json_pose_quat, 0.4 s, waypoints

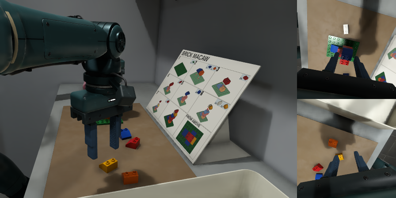R 386 -268 99, 0 -1 -100, -85 -52 0, 44. L 435 80 109, 0 1 -100, 100 0 0, 44. Base. Camera 349 -644 327, 30 90 -31, 95 -30 6
{"right": {"position": [0.386, -0.268, 0.099], "rotation": [0.002, 0.872, -0.490, 0.003], "gripper": 0.044}, "left": {"position": [0.435, 0.080, 0.109], "rotation": [0.002, -0.706, -0.708, -0.004], "gripper": 0.044}, "base": [0.000, 0.000, 0.000]}

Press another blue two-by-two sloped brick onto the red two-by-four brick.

{"left": {"position": [0.448, 0.015, 0.121], "rotation": [0.002, -0.677, -0.736, -0.004]}}
